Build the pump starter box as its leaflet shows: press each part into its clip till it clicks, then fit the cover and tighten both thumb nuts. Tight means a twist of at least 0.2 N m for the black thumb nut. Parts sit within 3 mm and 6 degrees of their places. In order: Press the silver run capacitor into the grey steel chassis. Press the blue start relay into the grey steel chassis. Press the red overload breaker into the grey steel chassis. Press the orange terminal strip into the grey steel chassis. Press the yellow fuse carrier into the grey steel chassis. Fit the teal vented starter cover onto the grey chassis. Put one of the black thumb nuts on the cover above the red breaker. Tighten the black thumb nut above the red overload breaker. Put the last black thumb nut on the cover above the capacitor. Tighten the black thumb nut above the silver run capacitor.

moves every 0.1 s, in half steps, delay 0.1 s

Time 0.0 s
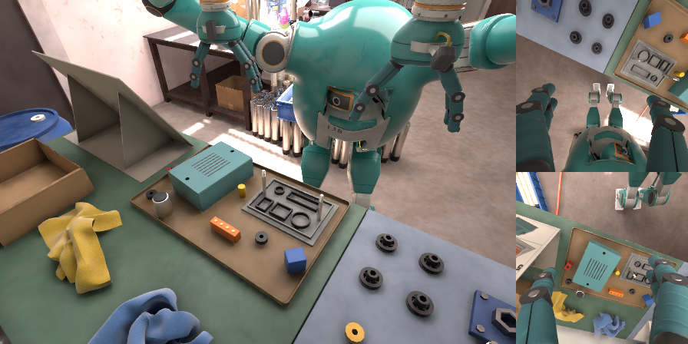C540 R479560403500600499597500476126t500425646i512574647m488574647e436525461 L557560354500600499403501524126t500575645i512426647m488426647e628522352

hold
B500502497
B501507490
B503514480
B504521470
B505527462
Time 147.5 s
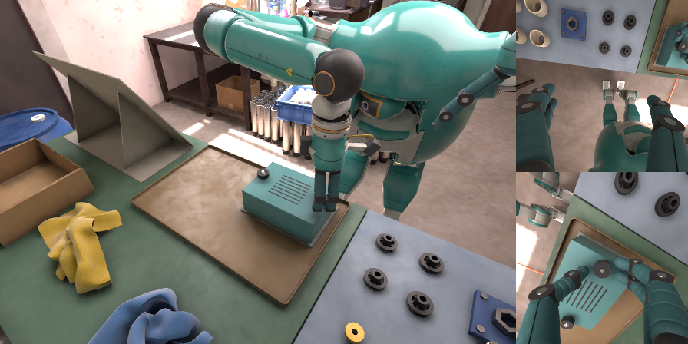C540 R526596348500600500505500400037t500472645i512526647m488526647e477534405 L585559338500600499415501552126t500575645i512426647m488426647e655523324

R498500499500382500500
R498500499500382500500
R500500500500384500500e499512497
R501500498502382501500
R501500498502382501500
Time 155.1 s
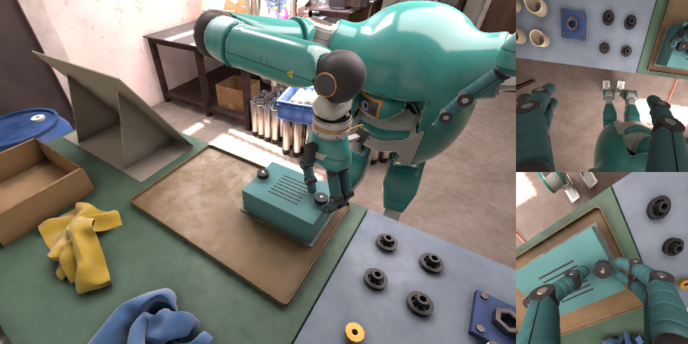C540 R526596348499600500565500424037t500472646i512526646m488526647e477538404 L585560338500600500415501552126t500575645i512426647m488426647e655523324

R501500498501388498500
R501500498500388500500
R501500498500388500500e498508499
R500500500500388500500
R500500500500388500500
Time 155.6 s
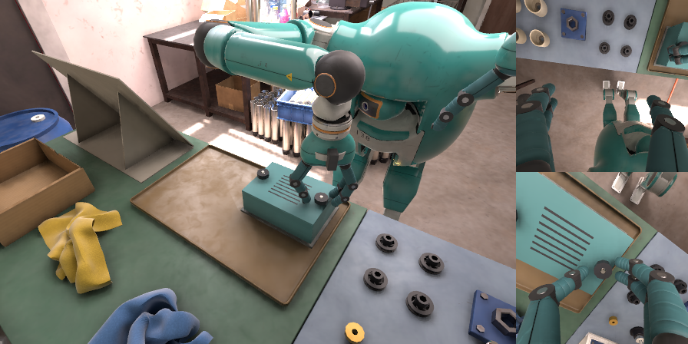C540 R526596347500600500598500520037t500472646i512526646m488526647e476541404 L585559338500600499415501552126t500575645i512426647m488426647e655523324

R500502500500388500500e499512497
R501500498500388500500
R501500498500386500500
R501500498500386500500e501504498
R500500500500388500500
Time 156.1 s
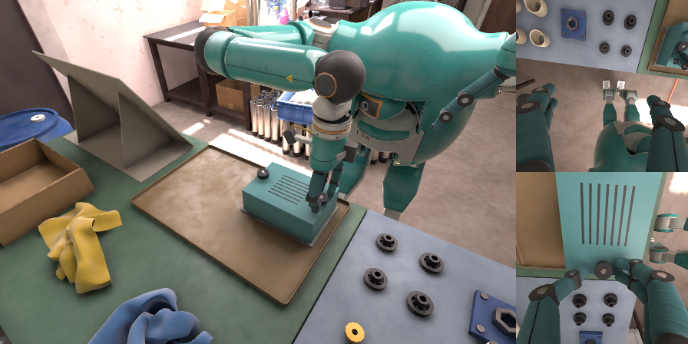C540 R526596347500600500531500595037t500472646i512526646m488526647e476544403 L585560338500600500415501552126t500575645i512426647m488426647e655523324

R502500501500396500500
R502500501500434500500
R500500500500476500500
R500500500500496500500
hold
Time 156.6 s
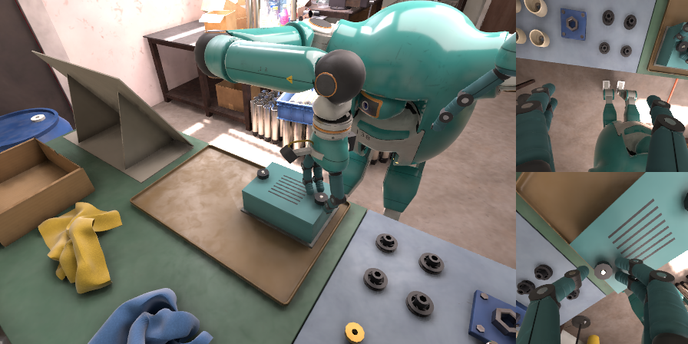C540 R526596347500600499471501596037t500472646i512526646m488526647e476545403 L585560338500600500415501552126t500575645i512426647m488426647e655523324

Rt500505500i500496500m500496500
Rt500512500i500488500m500488500
Rt500510497i500493498m500493498
Rt500503500i500498500m500498500
Rt500502500i500498500m500499500
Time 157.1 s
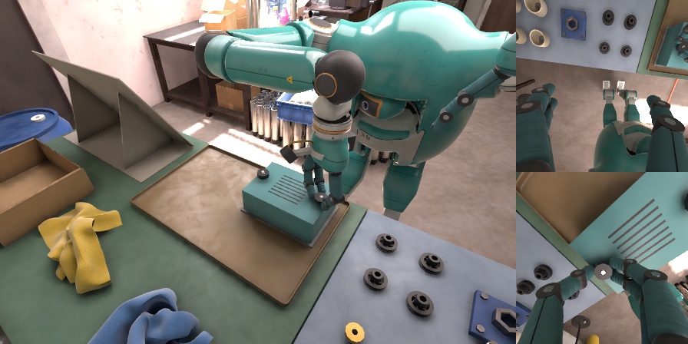C540 R526596347500600500471501596021t500481645i512518645m488520646e476545403 L585560338500600500415501552126t500575645i512426647m488426647e655523324

Rt500515495i500489498m500488497
Rt500528486i500478492m500477491
Rt500534480i500475488m500472487
R500500500500508500500t500531483i500478490m500475489
R500498500500548500500t500529484i500480491
R499498502500592500500t500527485m500476490e502486501
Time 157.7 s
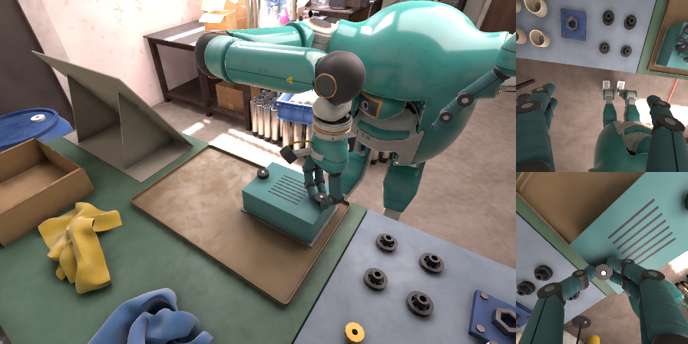C540 R526597347500600500473500596015t500484644i512515645m488518646e476545403 L585560338500600500415501552126t500575645i512426647m488426647e655523324

R499498502500612500500t500527486i500481492m500477490
R500498500499616502500t500526487i500482493m500478491
R500498500499616502500e498488504
R500498500498618499500t500525487
R500498500498618499500
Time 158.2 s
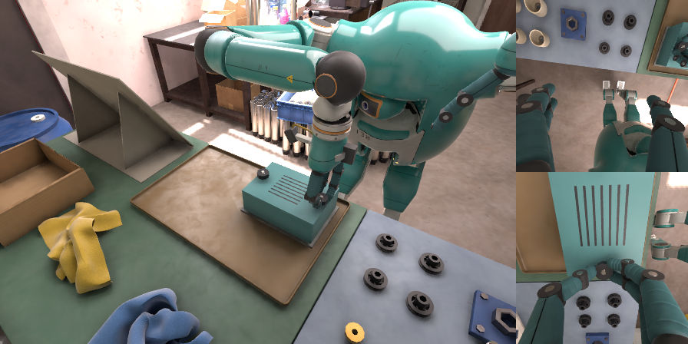C540 R526597347500600500573500568015t500484645i512515646m488518646e476542403 L585560338501600500415501552126t500575645i512426647m488426647e655523324

R500498500500620500500e504484502
R501498498499620502500t500524488i500483493m500479492
R501498498499618502500
R501498498499618502500e500486504
R499498497498618499500
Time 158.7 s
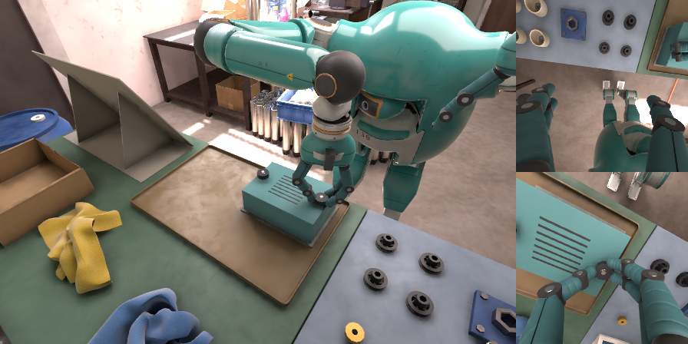C540 R526597348499600501597501476016t500484645i512515646m488518646e477540404 L585560338500600499415501552126t500575645i512426647m488426647e655523324

R499498497497618501500m500480492e504484502
R499498497499618502500
R499498497500616500500t500523489i500484493e504484502
R499498497500618500500
R499498497499618502500e506482500
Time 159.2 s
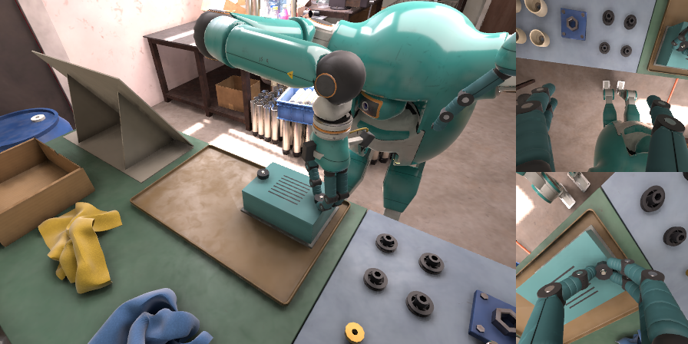C540 R526597348500600500523500403016t500484645i512515646m488518646e477536404 L585560338500600499415501552126t500575645i512426647m488426647e655523324

R498498499499618502500
R498498499500618500500e502482505
R498498499500618500500
R498498499500618500500
R497498501500610500500e505480504
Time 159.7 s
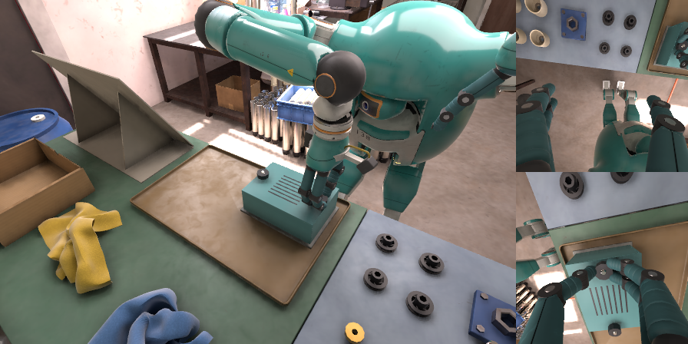C540 R527597347501600500417501444015t500484645i512514645m488517646e479531405 L585560338500600500415501552126t500575645i512426647m488426647e655523324

R497498503500570500500t500521490i500487495m500481492
Ri500488495
R496498505502506501500i500489495
hold
hold
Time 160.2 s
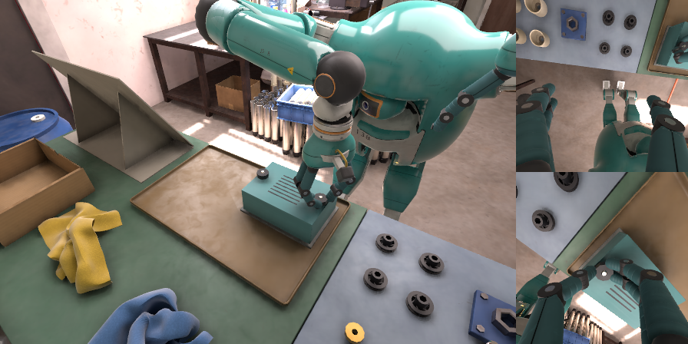C540 R527597347501600500402501482015t500484645i512513645m488518646e479529405 L585560338500600500415501552126t500575645i512426647m488426647e655523324

Rt500516494i500492497m500485495
Rt500505498i500497499m500495498
Rt500499500i500501500m500501500
Rt500498500i500502500m500502500
Rt500497500i500504500m500503500
R498498504t500497500i500505500m500504500
Rt500492500i500511501m500506500
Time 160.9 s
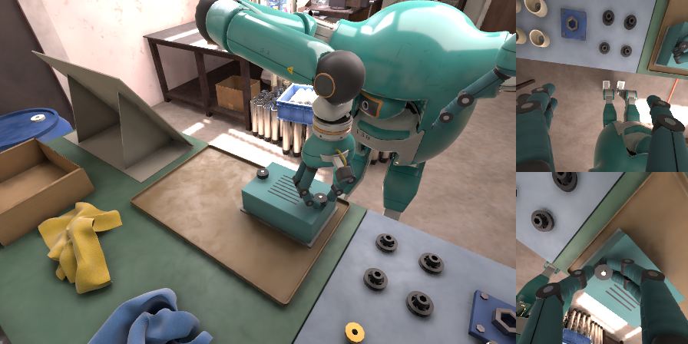C540 R526596347501600500401501483021t500480645i512515646m488521647e479529405 L585560338500600500415501552126t500575645i512426647m488426647e655523324

Ri500511501m500504500
Rt500495500
Ri500503500
hold
Ri500499500
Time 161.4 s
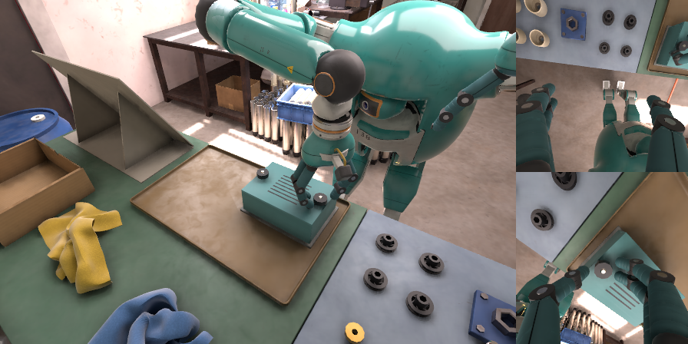C540 R526596347501600500401501483036t500473645i512527647m488526647e479529405 L585560338500600500415501552126t500575645i512426647m488426647e655523324

R500494500
R499472502
R501448509
R502424531
R505412552
R505426556
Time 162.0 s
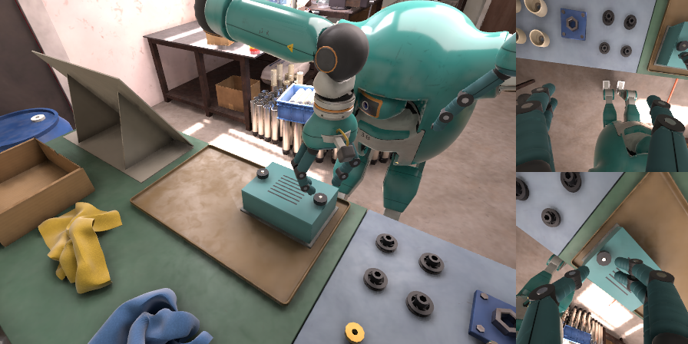C540 R527583352501600500402501483036t500473645i512526647m488526647e478522411 L585560338500600500415501552126t500575645i512426647m488426647e655523324

R505450547e495468535
R503474525
R501492507
hold
hold
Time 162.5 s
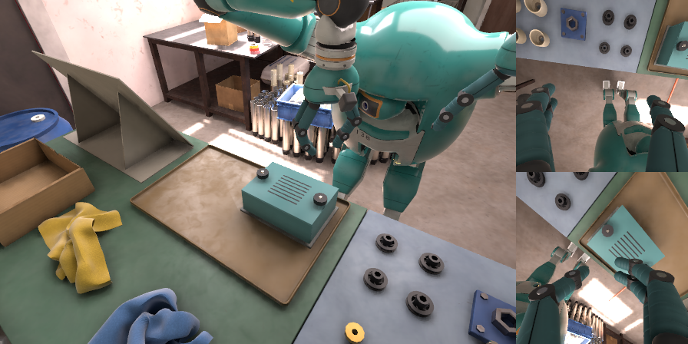C540 R527574360501600500402501483036t500473645i512526647m488526647e477518416 L585560338500600500415501552126t500575645i512426647m488426647e655523324

hold
hold
hold
hold
hold
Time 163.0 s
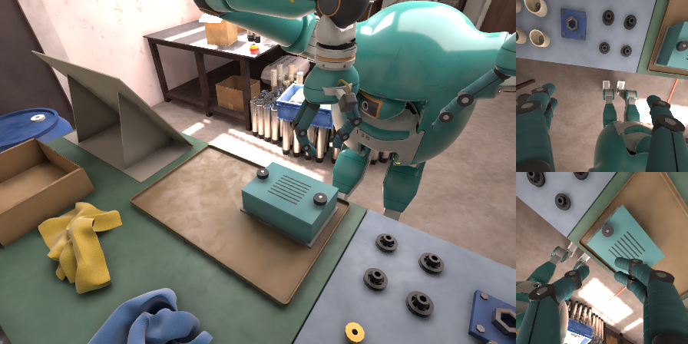C540 R527574360501600500402501483036t500473645i512526647m488526647e477518415 L585560338500600500415501552126t500575645i512426647m488426647e655523324

hold
hold
hold
hold
hold
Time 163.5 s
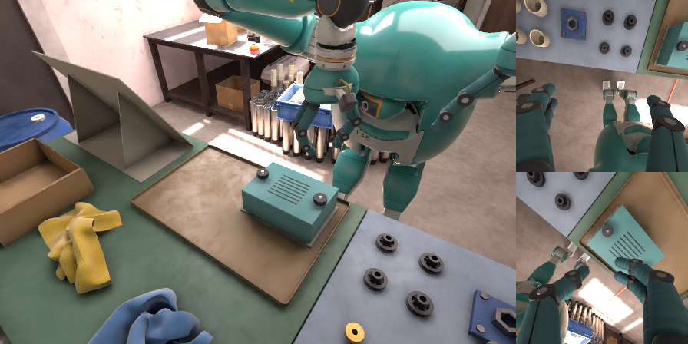C540 R527574360501600500402501483036t500473645i512526647m488526647e477518415 L585560338500600499415501552126t500575645i512426647m488426647e655523324

done
